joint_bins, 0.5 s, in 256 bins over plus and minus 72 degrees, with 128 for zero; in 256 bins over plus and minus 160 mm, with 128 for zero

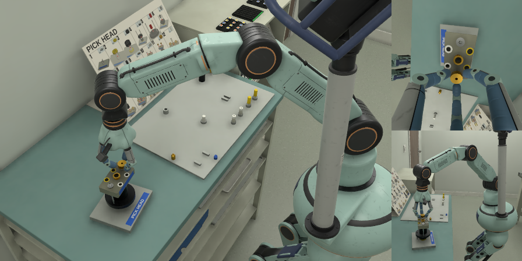R joints -51 38 66 -7 70 55, 383 472 163, 0 1 -100, 100 -4 0, 28, tips 0 -22 147, 19 11 147, -19 11 146. Torso joints 258. Base. Camera -285 889 1041, 49 -52 -70, -72 -69 1

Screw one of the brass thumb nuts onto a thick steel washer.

128 128 127 128 129 26 51 128 128 128 128 128 128 128 128 128 128 128 128 128
